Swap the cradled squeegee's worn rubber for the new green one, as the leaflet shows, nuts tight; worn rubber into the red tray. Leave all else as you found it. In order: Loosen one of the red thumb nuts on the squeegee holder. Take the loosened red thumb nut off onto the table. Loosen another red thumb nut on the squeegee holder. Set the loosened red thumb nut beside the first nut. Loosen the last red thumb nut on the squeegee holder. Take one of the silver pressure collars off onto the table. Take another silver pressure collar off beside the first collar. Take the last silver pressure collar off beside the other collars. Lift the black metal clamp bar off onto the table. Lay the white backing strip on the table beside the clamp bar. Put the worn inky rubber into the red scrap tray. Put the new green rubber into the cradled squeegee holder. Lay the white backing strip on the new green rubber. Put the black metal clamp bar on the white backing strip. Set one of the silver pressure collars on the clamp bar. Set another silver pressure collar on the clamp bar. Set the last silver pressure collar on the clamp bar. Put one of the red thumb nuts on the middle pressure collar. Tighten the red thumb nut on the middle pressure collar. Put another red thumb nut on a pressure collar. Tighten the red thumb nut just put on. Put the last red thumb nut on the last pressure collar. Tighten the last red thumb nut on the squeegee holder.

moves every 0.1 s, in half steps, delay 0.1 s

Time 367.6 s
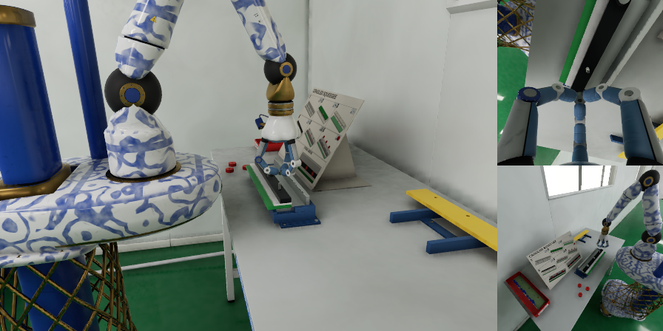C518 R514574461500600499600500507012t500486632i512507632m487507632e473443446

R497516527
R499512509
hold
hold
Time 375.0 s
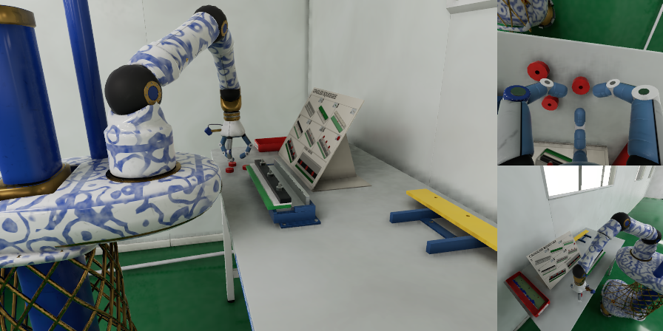C518 R477596567500600499522501598041t500471632i525514633m475514633e471483503

hold
R497506499
R493514498
R493520498
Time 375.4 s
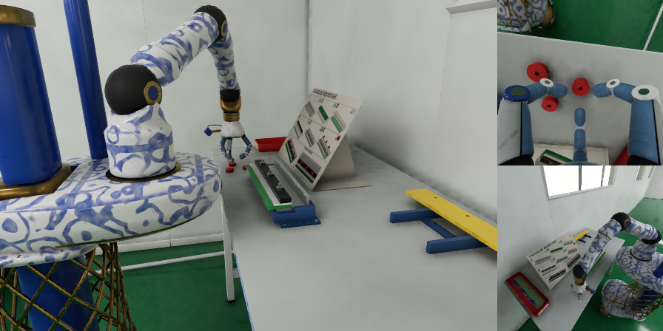C518 R476597567500600500522500598041t500471632i525514633m475514633e470484504

R495522498t500504500i497499500m503499500
R497522499t500506500i496498500m505498500
R497518499i496498500m505498500
R498510501t500504500i496498500m505497500
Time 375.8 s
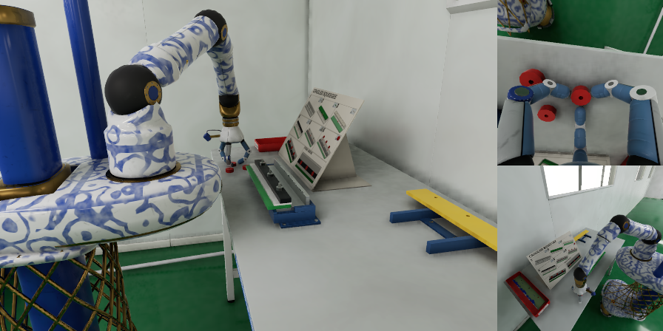C518 R476602566500600499522500597033t500476632i522513633m479512633e470486505

Ri496498500m504497500
R500500500t500503500i496498500m504497500
Rt500503500i496497500m505497500
Rt500500499i498499498m502499498
Rt500502498i494496496m506497496
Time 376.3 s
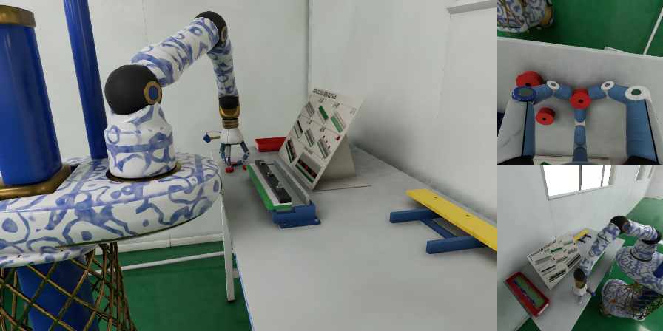C518 R476602566500600500522500598025t500479633i519511633m483510634e470487505

R500498500t500506496i490494493m510495493
R500488500500498500500t500507496i489494493m510494493
R500472500502494499500i490495494
R500448500500480500500
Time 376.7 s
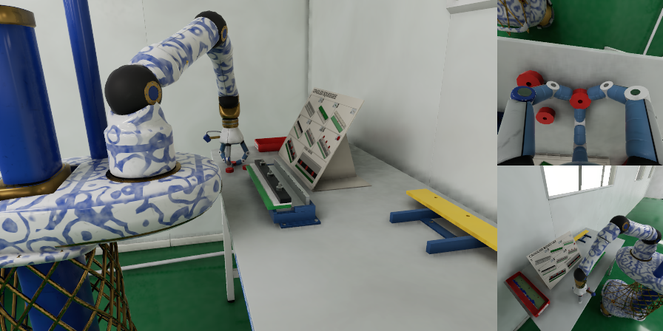C518 R476601566500600500521500598023t500479632i518510632m484508632e470485504

R501426497500462500500m510496495e516462473
R504408494500444500500
R506402487500430500500
R514408468498418501500
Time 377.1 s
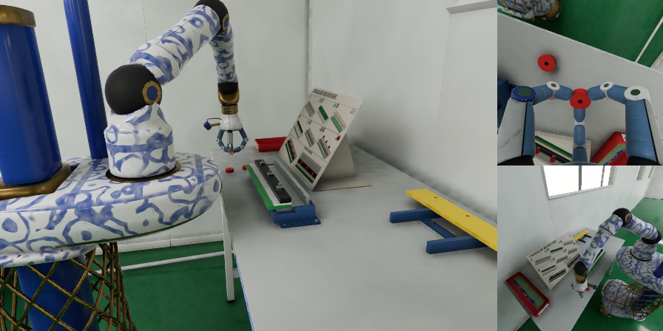C518 R476584566501600501489499599023t500479632i518510632m484508632e473475496

R525424445498412501500
R533450425498408501500
R536474415498406501500
R537490413498404501500
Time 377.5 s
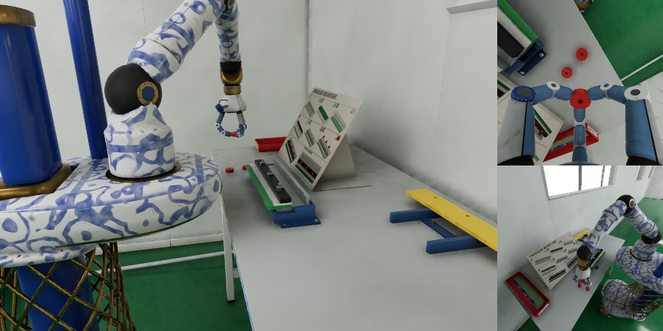C518 R481571553501600501431500573023t500479631i518510632m484508632e481464482

R538498415498404501500
R536500415498404501500
R536500415498406501500
R537498413497406499500
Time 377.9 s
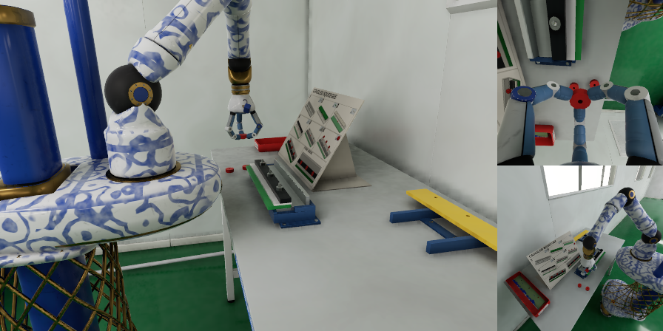C518 R489570535500600501401500511023t500479631i518510632m484508632e488460466

R538500410499404498500
R540500408500404500500
R542500407498408501500
R543500404497412499500
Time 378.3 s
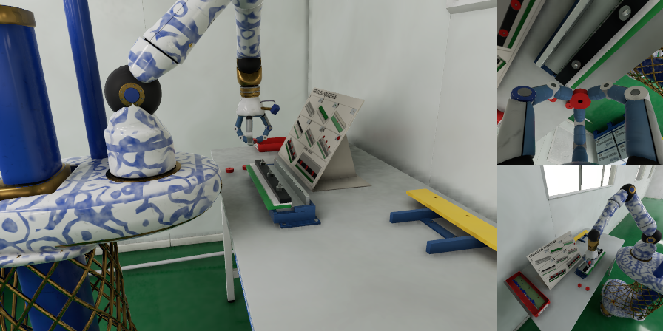C518 R498570516500600501417501444023t500479631i518510632m484508632e494458448

R541500405499418498500
R538500410500432500500
R532502423500448500500
R521510450498466501500
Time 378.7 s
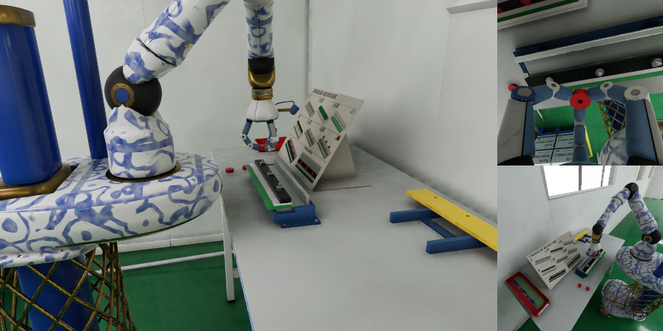C518 R506570496500600501458501409023t500479631i518510632m484508632e496458430

R510516475498482501500
R504514492498492501500
Ri491494494m510497494
hold
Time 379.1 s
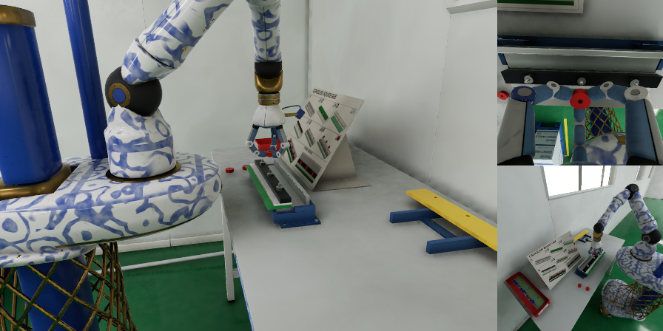C518 R508573491500600500471500404023t500480631i518510632m484508632e497460428

R500498500
hold
R500502500
R500504500
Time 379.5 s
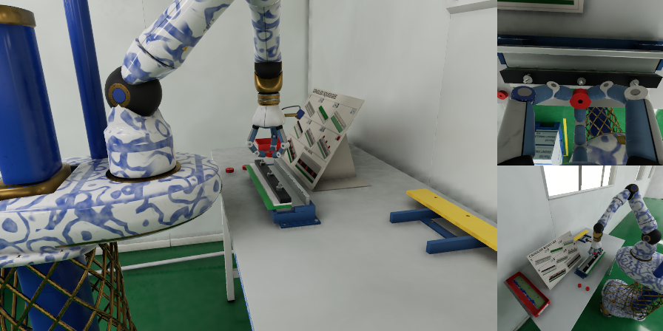C518 R508573491500600500470500405023t500479631i518509632m484509632e497460428

R500508500
R499510498
R501510497
R501510497e508508497
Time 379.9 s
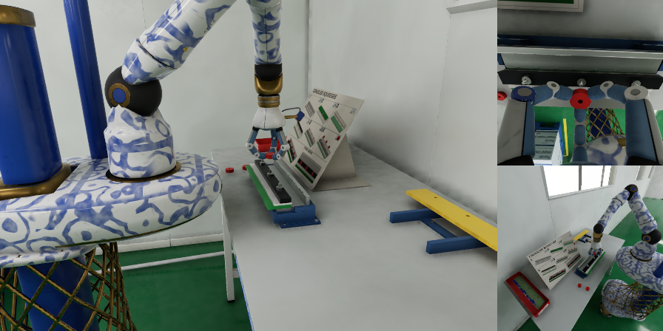C518 R508575491500600500470500405023t500479631i518509632m484509632e498461429

R500510500
R500510500
R500510500
R499510498
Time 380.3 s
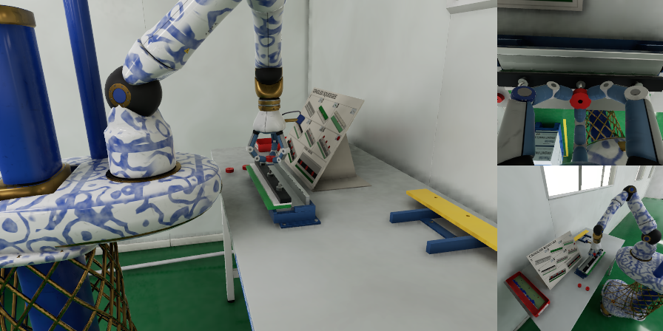C518 R509577491500600500470500405023t500479631i518509632m484509632e500462429

R499512498
R500512500
R500510500
R500508500
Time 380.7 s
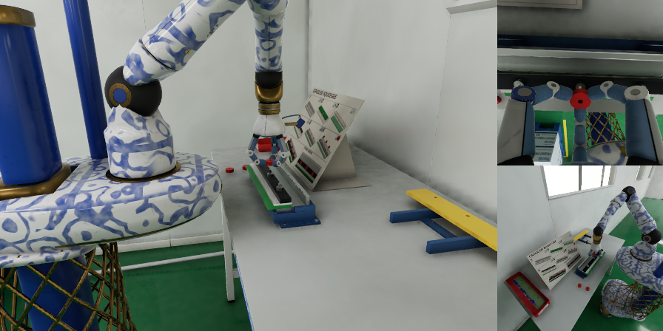C518 R509579491500600500470500405023t500479631i518509632m484509632e501463430

R498510501
R498512501
R500510500
R500510500
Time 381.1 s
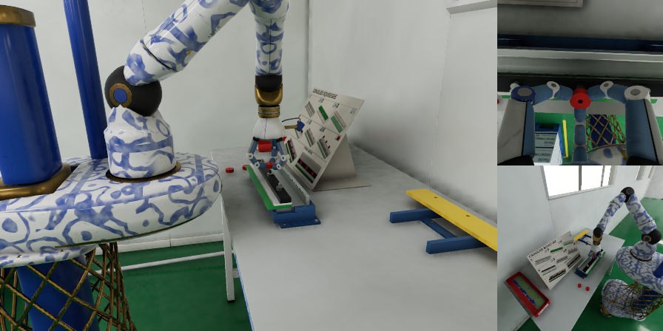C518 R508582491500600500470500405023t500479631i518509632m484509632e502464431

R500510500
R500510500
R499512498i490495494m508496496
R500498500
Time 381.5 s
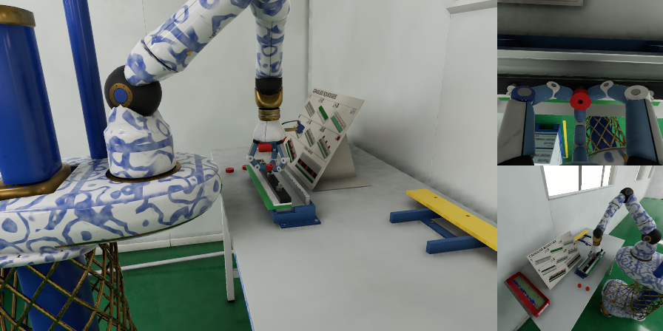C518 R508583491500600500470500405023t500480631i519509631m485509630e503465432

hold
R500500500
hold
hold
hold
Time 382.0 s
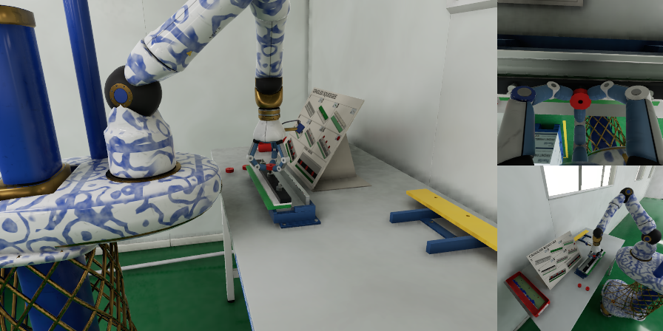C518 R508583491500600500470500405023t500480631i518510631m485508631e502465431

hold
R499502498
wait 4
R500498500
R498500501
R500498500
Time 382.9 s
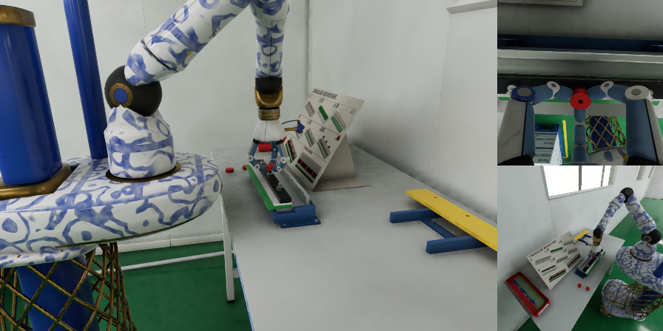C518 R508583491500600500470500405023t500480631i518510631m485508631e502465431

R502496499
R504498501
R503502501
hold
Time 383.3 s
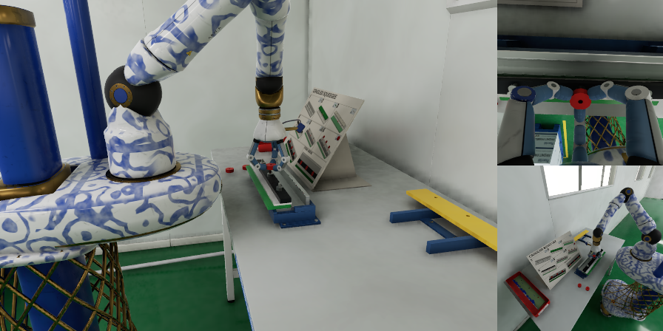C518 R509583491500600500470500405023t500480631i518510631m484508631e502465431

R500502500
R500504500
hold
R497502499
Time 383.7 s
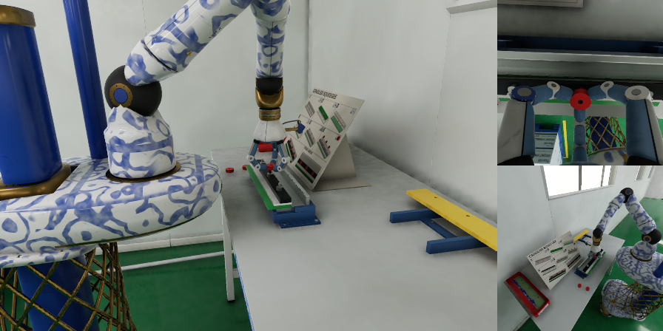C518 R509583491500600500470500405023t500480631i518510631m485508631e502465431

hold
R499498498
R499500496
R499498496
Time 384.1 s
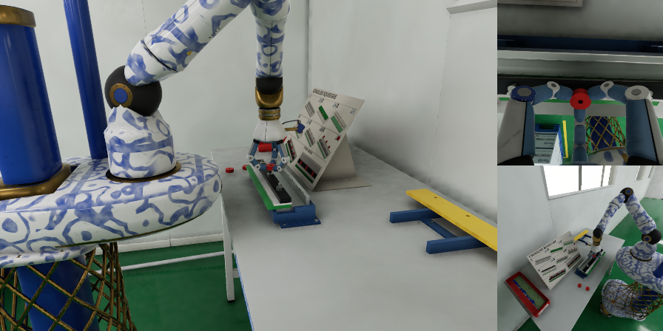C518 R509583491500600500470500405023t500480631i518510631m484508631e502465431

R497496499
R497500499
R498502501
R498502501
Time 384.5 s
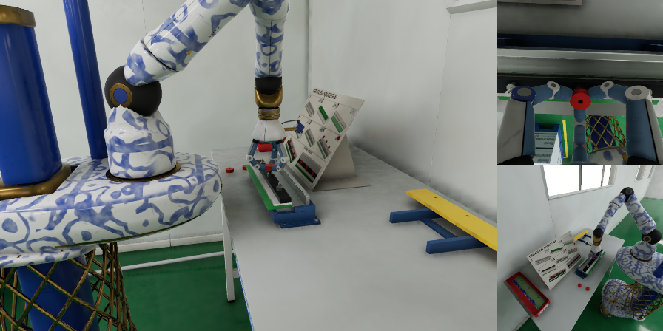C518 R508583491500600500470500405023t500480631i518510631m484508631e502464431

R500502500
R500504500
hold
R499504498
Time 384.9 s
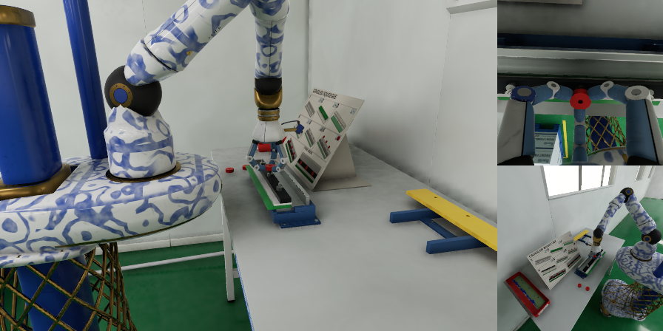C518 R508583491500600500470500405023t500480631i518510631m484508631e502465431

hold
R500502500t500506496m508498496
R502504499
hold
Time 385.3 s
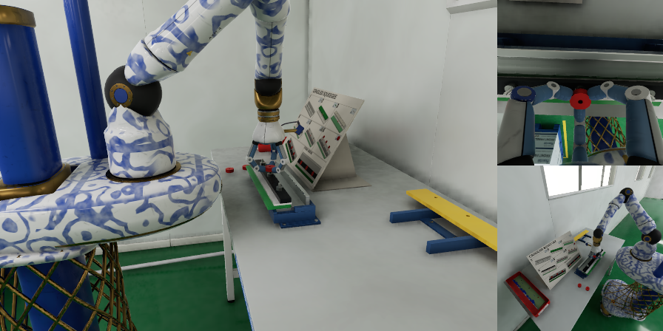C518 R508584491500600500470500405023t500480631i518510631m484508631e503465432

R500502500
R500502500
R500502500
R499502498
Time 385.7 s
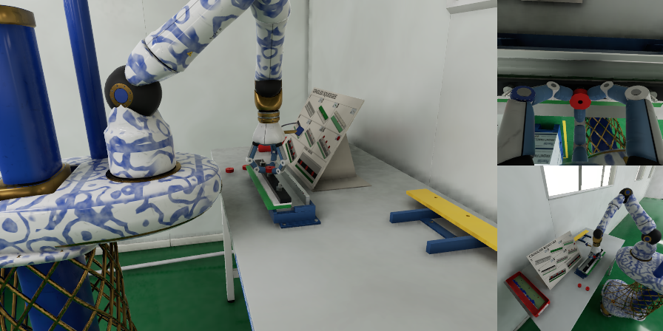C518 R508585491500600500470500405023t500480631i518510631m484508631e503465432

R500504500
R500504500
R500504500
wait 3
R500502500499500498500
hold
R500500500501500502500
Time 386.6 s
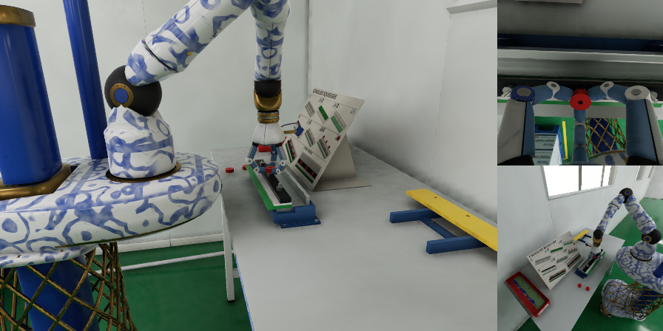C518 R508585491501600499470500405023t500480630i518510631m484508631e503465433

hold
hold
hold
hold
R500500500500510500500
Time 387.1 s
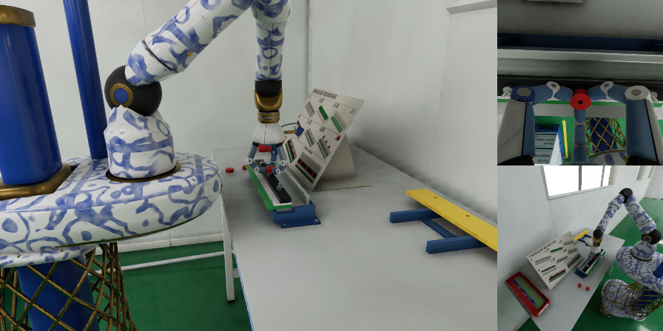C518 R508585491500600500470500405023t500480631i518510631m484509631e503466432

R500500500500534500500
R500502500500560500500
R500502500500586500500
R500500500500600500500
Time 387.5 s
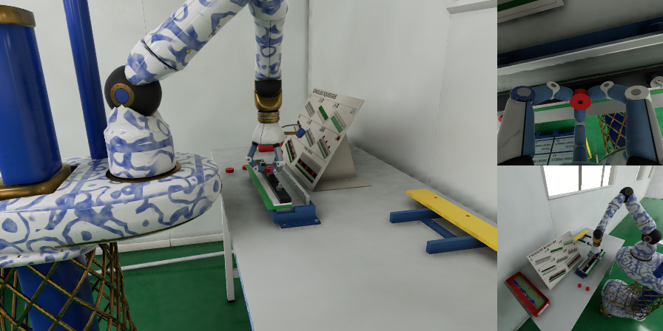C518 R508585491500600500435500424023t500480631i518510631m484509631e500463436

R499502498500606500500
R499502498500608500500
R499500498499608503500
R499500498499606503500
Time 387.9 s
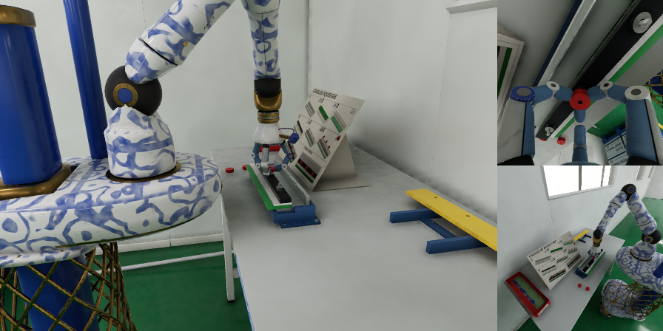C518 R508584491500600500400500492023t500479631i518509631m484509631e495458442

R499500498500606500500
R499500498500606500500
R497502499500608500500
R497500499498608501500
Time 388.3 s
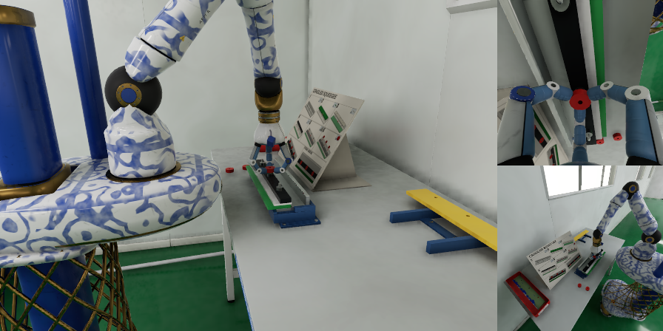C518 R509584491500600500424500565023t500479631i518510631m484509631e490455449

R497500499498606501500
R497502499500606500500
R497502499500606500500
R497500499500606500500
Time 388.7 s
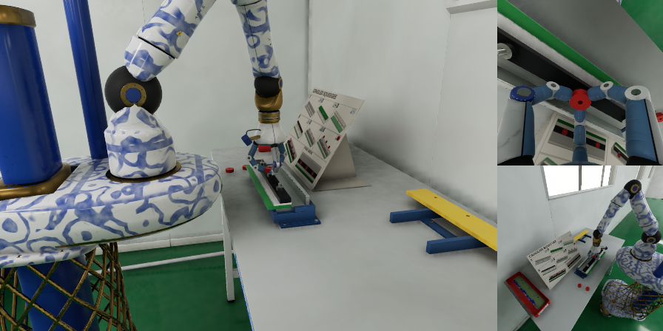C518 R509584491500600500492500600023t500480630i518510631m484509631e486453455

R497500499500606500500
R497502499500608500500
R498502501500608500500
R498500501500606500500
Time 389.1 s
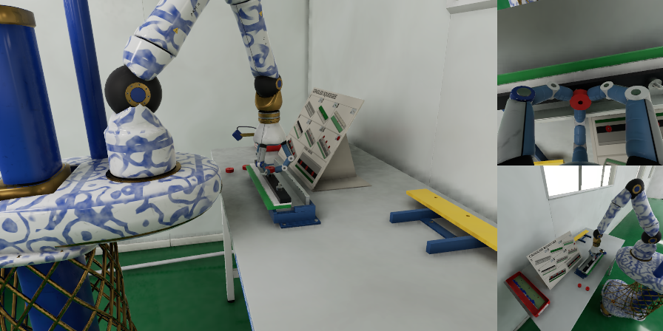C518 R509584491501600500565499576023t500480630i518510631m484509631e481452460

R498500501500606500500
R498502501500606500500
R498502501500606500500
R500500500500606500500
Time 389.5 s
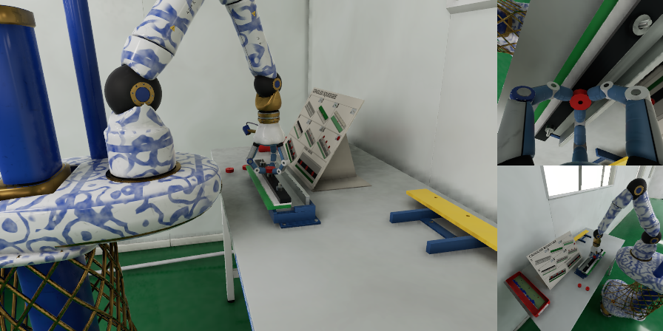C518 R508584491501600500600499508023t500480630i518510631m484509631e477451466

R500500500500606500500
R501500502500606500500
R500502500500606500500
R502502499500608500500
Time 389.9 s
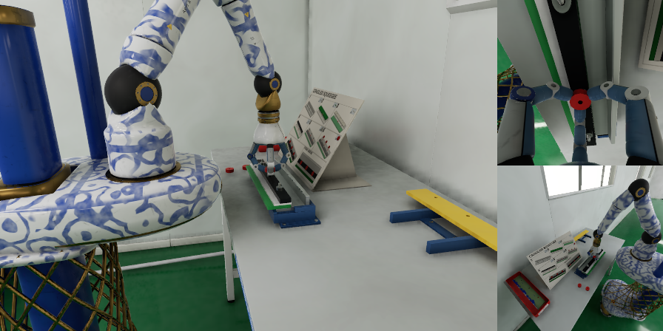C518 R508584491500600500576500435023t500480630i518510631m484509631e473452471

R502500499498608501500
R502500499499606498500
R501502497499606498500
R501500497499606498500
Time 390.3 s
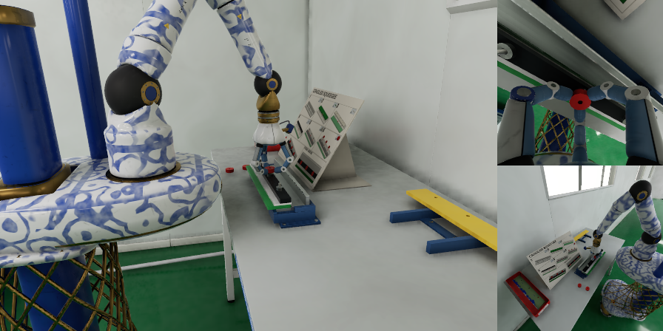C518 R508584492500600500508500400023t500479631i518509631m484509631e468453477

R501500497500606500500
R499502498500606500500
R499502496500606500500
R499500496499598498500t500503499i494497498m505498498
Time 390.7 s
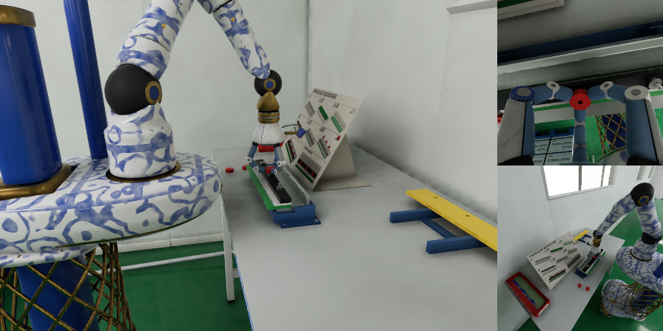C518 R508584492499600500435500424023t500479631i518509631m484509631e463455483

R499502496499580498500t500501500i499500500m501500500
R499502496500554500500t500499500i501500500m499500500
R499502496500526500500t500499500i501501500m499501500
Rt500498499i502501499m499502499
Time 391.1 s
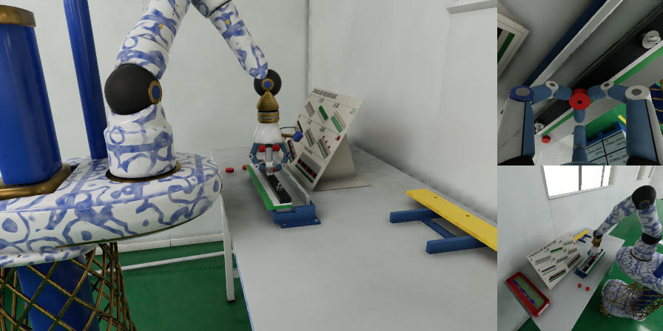C518 R508584492500600500410500457027t500477631i519510631m482509632e460457486

Rt500498499i502502500m498502500
Rt500498499i502501500m498502500
Rt500498500
R500500500500486500500t500499500
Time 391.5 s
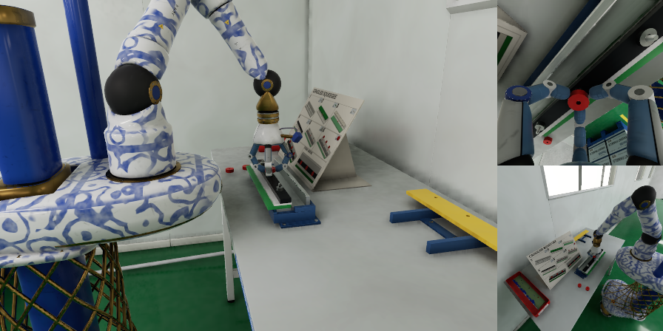C518 R508585491500600500410500457032t500475631i521511631m480511632e460457486

R500500500500462500500m499501500
R500498500501432502500t500500501i501501501m498501501
R500498500501404502500m498501501
R500498500500386500500t500500501m498501501
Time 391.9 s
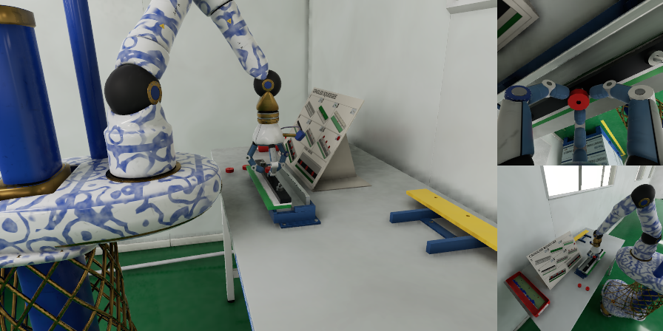C518 R508585491500600500438500421034t500474631i522512632m479512632e463455483

R500500500500380500500t500500501i501501501
R502498499501378502500m499501500
R502498499501380502500
R500498500500380500500
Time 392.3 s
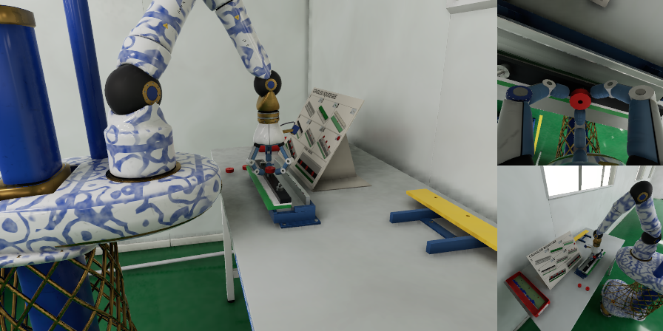C518 R508584491500600500522500403036t500474632i522513633m478513633e469453476

R500498500500380500500
R500500500501380502500
R502500499501380502500
R500498500501380502500
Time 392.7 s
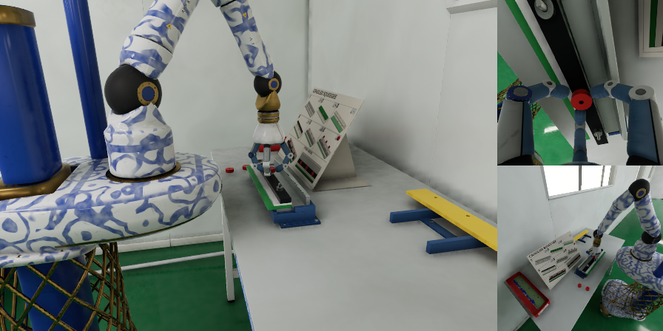C518 R508584491500600500590500456036t500474632i522513633m477513632e474452470

R500498500500380500500
R500498500500380500500
R500500500501380502500
R500500500501380502500
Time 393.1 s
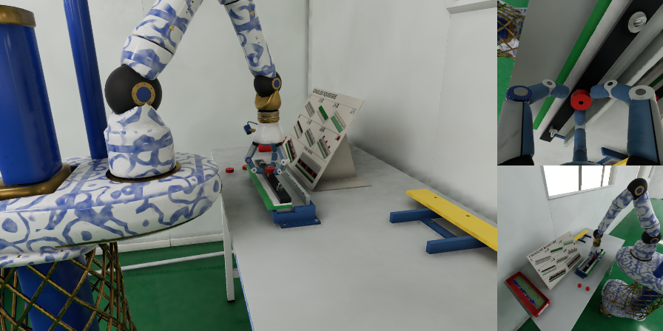C518 R508584491500600500591500542036t500474632i522513633m477513632e478451464

R500500500501380502500
R500498500500380500500
R500498500502380499500
R500498500501380502500
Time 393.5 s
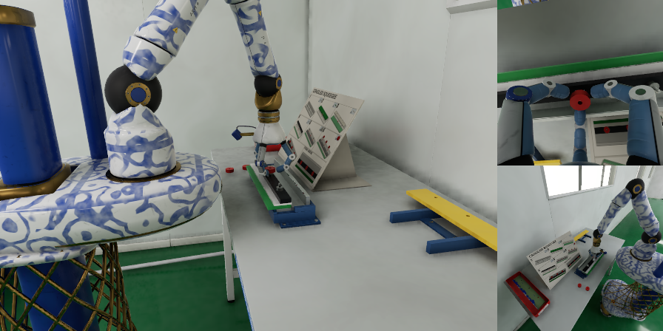C518 R508584491500600500525500597036t500474632i522513633m477513632e483452457

R500500500501380502500
R500500500502380499500
R500498500502380499500
R500498500500380500500
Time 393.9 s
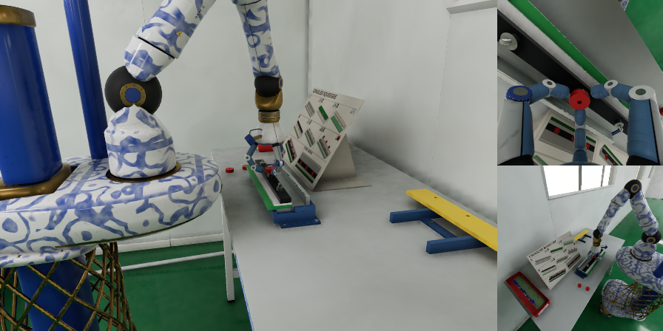C518 R508584491500600500440500580036t500474632i522513633m477513632e488454450

R500500500500380500500
R500500500502378499500
R500500500502380499500
R500500500502380499500
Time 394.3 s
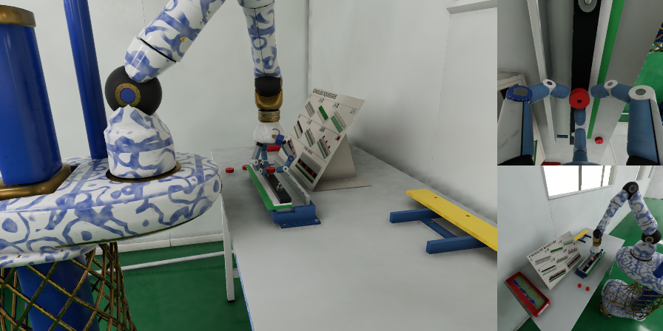C518 R508584491499600500400499504036t500474632i522513633m477513632e494457443

R500500500502380499500
R500500500502380499500t500505500i496498500m504498500
R500500500502380499500
R500500500501390497500t500505500i495498500m504498500
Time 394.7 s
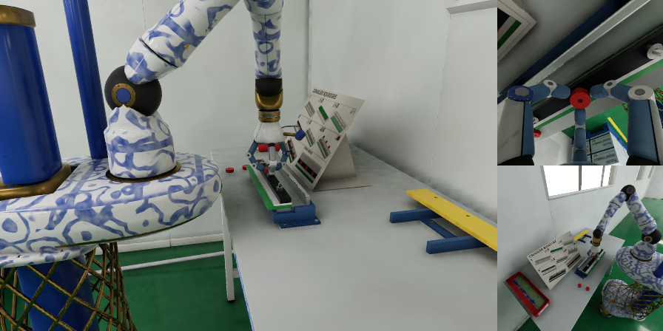C518 R508584491499600500434499425030t500478632i520512633m480512633e500462436

R500500500501410497500t500503500i498499500m504497500
R498500501500438500500t500498500i500499499m504497500
R500500500500470500500m502499500
R500500500t500502498i495496497m503499497
